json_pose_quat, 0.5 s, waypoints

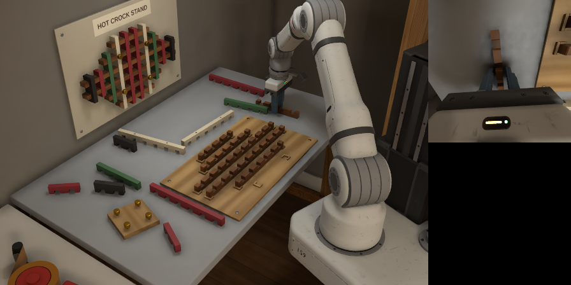R -197 -567 816, 0 0 -100, 93 36 -1, 27. Base. Camera 803 534 1671, -46 -69 -56, -83 56 -2
{"arm": {"position": [-0.197, -0.567, 0.816], "rotation": [0.001, -0.567, -0.824, 0.003], "gripper": 0.027}, "base": [0.000, 0.000, 0.000]}

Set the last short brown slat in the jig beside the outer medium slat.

{"arm": {"gripper": 0.000}}
